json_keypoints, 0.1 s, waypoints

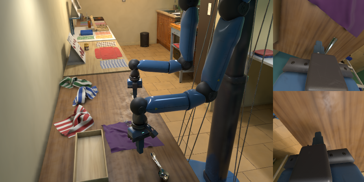R 386 -276 863, 0 -1 -100, 98 -18 0, 0. L 474 264 866, 0 0 -100, -95 -32 0, 0. Base. Camera 647 1065 1540, -18 -89 -42, -98 21 -2
{"right": {"points": [385.9, -274.9, 983.1, 376.2, -274.0, 863.1, 395.8, -277.6, 863.2]}, "left": {"points": [474.7, 263.4, 986.2, 465.0, 260.6, 866.2, 484.0, 267.0, 866.2]}, "base": [0.0, 0.0, 0.000]}

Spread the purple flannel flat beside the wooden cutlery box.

{"right": {"points": [383.9, -215.1, 982.9, 374.8, -211.9, 862.8, 394.0, -217.5, 862.9]}, "left": {"points": [511.7, 227.1, 986.9, 502.6, 222.5, 866.9, 520.1, 232.2, 866.9]}, "base": [0.5, 0.0, 0.000]}
